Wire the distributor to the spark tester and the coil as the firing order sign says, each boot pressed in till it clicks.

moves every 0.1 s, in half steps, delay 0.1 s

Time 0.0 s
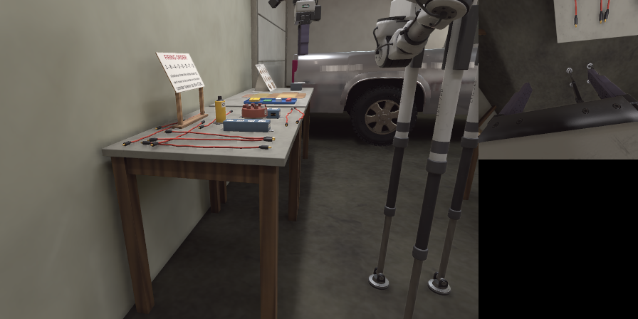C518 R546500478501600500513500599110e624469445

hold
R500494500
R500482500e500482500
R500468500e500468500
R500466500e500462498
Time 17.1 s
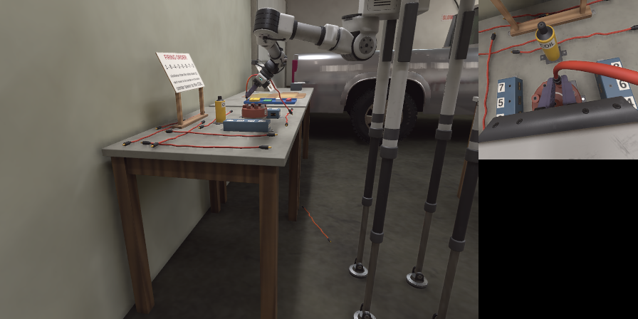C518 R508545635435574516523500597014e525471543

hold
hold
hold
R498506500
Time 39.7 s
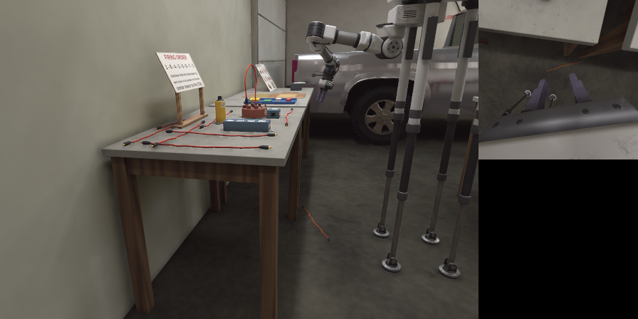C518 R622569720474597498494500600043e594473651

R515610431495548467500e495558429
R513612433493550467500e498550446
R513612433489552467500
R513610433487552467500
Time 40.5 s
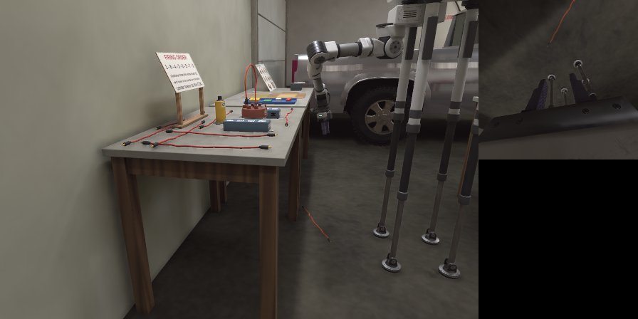C518 R628611695515598489556500583043e593498636

R513610431472552476500e530630502
R511608433471550480500e537620519
R509608435469548482500e544618530
R507608434467548485500e558622533
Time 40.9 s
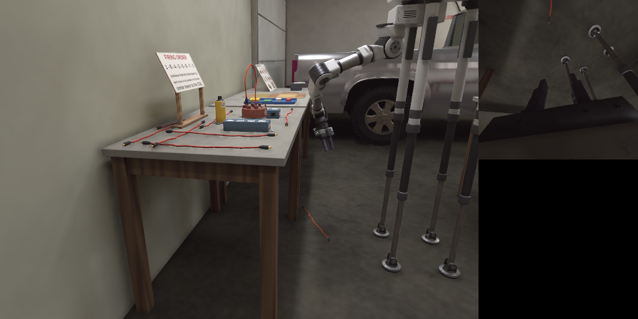C518 R630636680525589461584500554043e599524636

R507604436467544487500e566618533
R507596442469540492500e569604538
R504580452472534494500e561582537
R503560464478526498500e554564530
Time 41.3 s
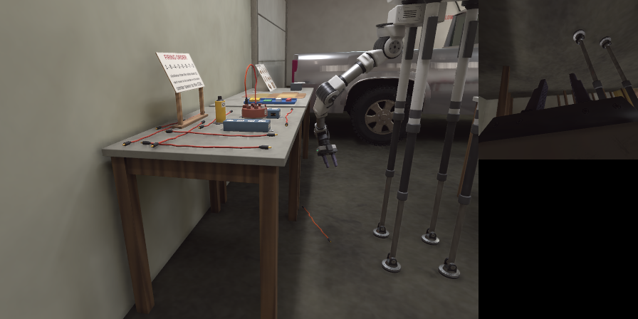C518 R632657667517575436597499526043e611547643

R500538478486516499500e539542517
R499522488494510500500e526524506
R498510494e512510501
R500504498500502502500e504504500
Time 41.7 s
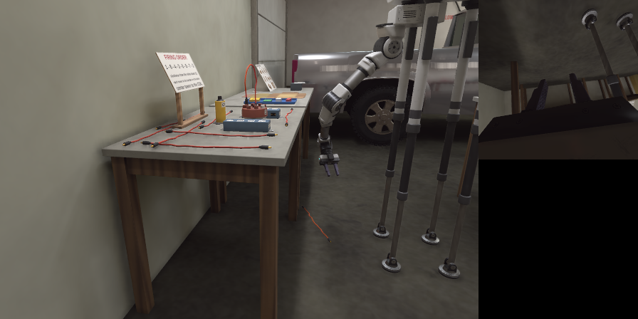C518 R633666661510567426599499512043e620557647

hold
hold
hold
hold
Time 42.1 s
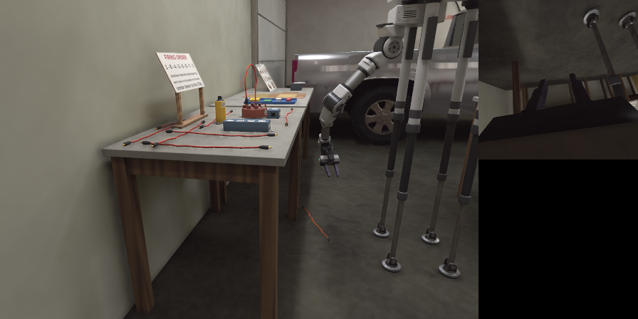C518 R633666661508567426599500511043e621557647

R500506500
R500512500e500514500
R500520500e500522498
R500528500e498530498
R500534500e500534500
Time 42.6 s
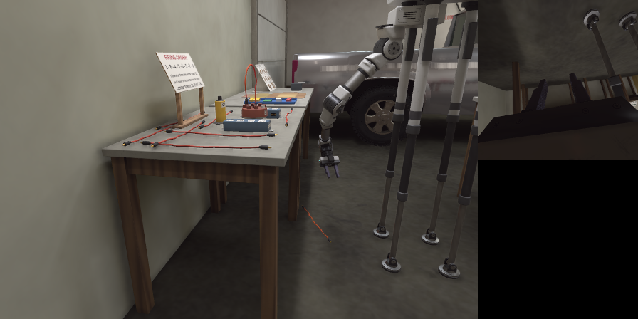C518 R633669661508567426599500512043e621560647

R500540500e500540502
R500546500e502544502
R500552500e506548504
R500550500e506548504
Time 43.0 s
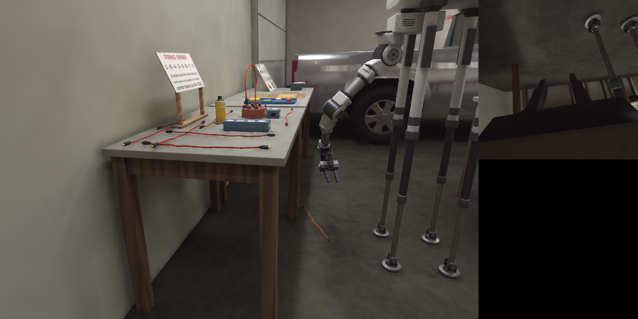C518 R632677661508567426599500512043e621567648

R500546500e504544502
R500542502e500542500
R500542500e498542500
R500542500e498542500
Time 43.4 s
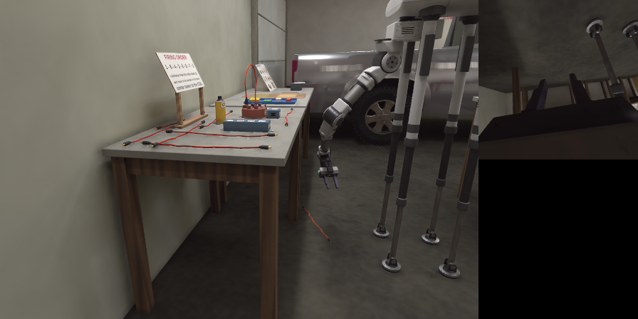C518 R633687661509567426599500512043e622577648

R500542500e500544500
R500542500e500544498
R500544500e500544500
R500542500e498542500
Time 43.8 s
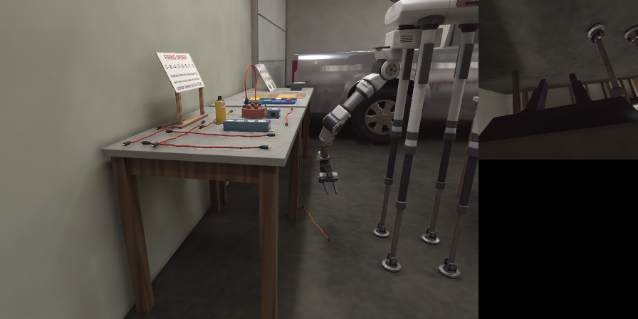C518 R633695661509567426599500512043e622585648

R500544500e500544500
R500542500e500544500
R500542500e500544500
R500542500e498542500
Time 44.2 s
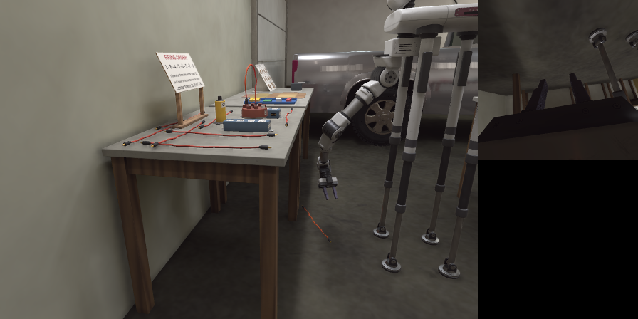C518 R633703661508567426599500512043e622594648

R500546500e500546500
R500546500e500546500
R500544500e500546500
R500542500e498544498
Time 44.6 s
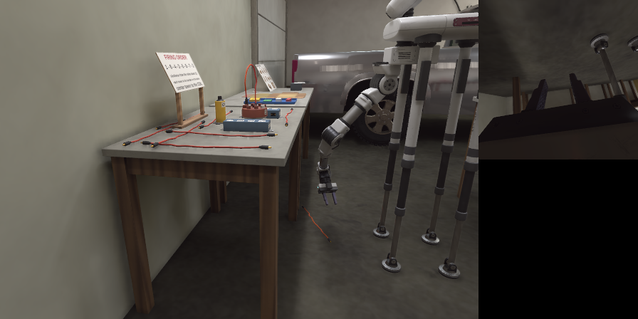C518 R633712661508567426599500512043e622603648

R500546500e500546500
R500546500e500546500
R500546500e502546502
R500544500e502544500
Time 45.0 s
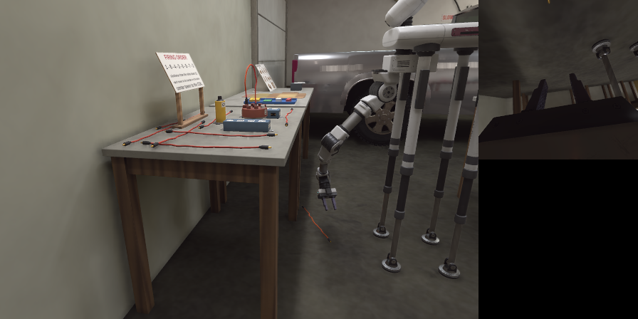C518 R632722661508567426599500512043e622612648

R500544500e500544500
R500542500e498544500
R500544500e498544500
R500546500e500546500
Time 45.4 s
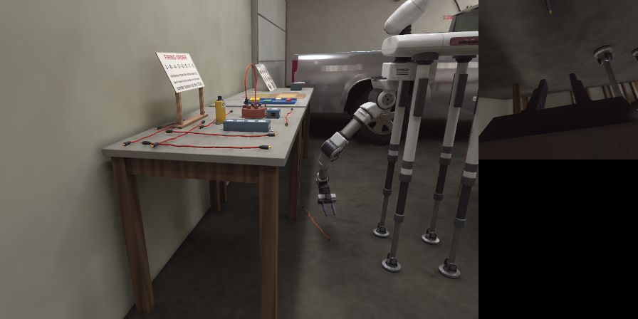C518 R633731661508567426599500512043e622621648

R500548500e502546500
R500542500e500544500
R500540500e500542500
R500542500e500542500
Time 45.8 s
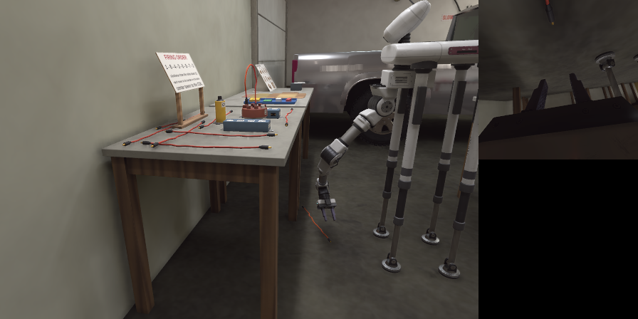C518 R633740661509567426599500512043e622630648

R500542500e500542500
R500540500e498542500
R500542500e498542500
R500544500e500544500
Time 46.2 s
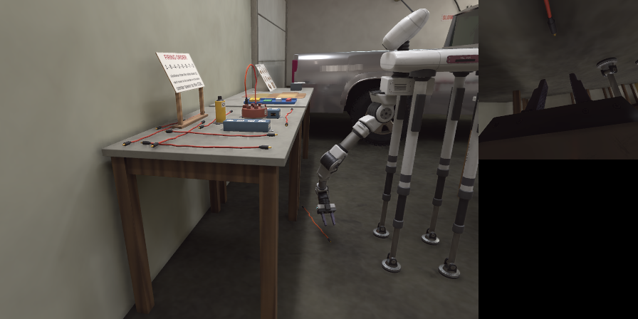C518 R632748661508567426599500512043e622639648

R500544500e500544500
R500544500e500544500
R500544500e500544500
R500540500e498542498
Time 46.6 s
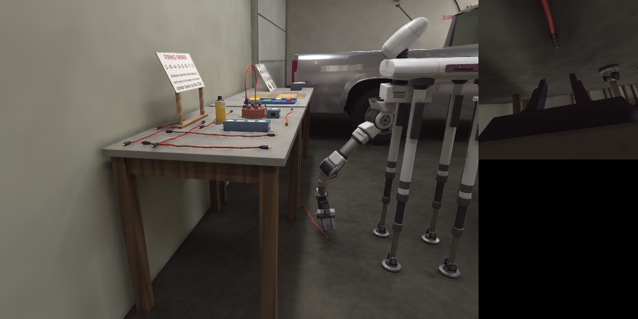C518 R633757661508567426599500512043e622648648

R500534500e494540496
R500528500e492534495
R500522500e496524498
R500514500e500514500
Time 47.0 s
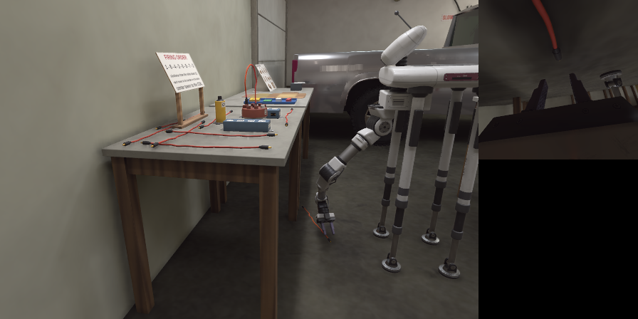C518 R633765661508567426599500512043e621656647

hold
hold
hold
R502506502500500500485
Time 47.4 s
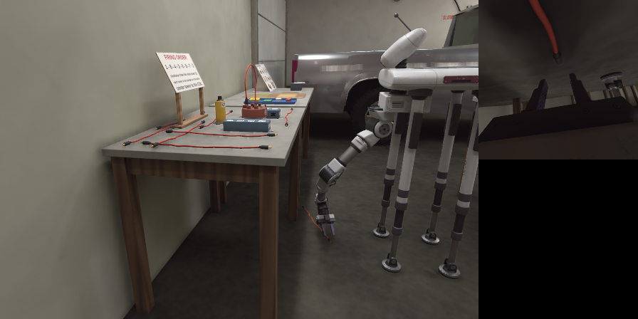C518 R633766661508567426599500512043e621657647

R506514506
R509524513498498500500
R509532515
R507534511
